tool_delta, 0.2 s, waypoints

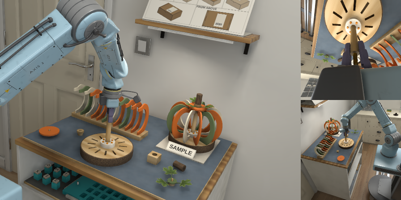R -95 451 994, 0 100 0, -31 0 95, 17. Base. Camera 610, 4 34 94, 99 -12 0

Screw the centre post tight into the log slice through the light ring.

R504502502500500551494 B500500500
